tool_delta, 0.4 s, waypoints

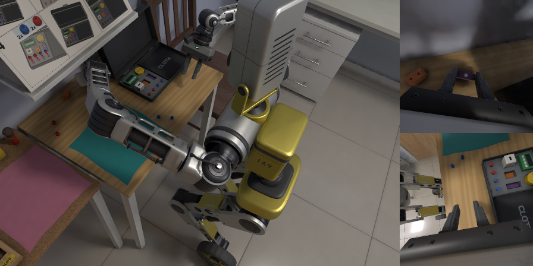R 42 858 838, -27 85 -46, -87 0 50, 32. L -339 913 831, -36 76 54, 83 0 55, 41. Base. Camera 939, 8 83 55, 100 -9 0

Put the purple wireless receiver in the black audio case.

R500500500500500500500 L500513457494500507490 B500500500
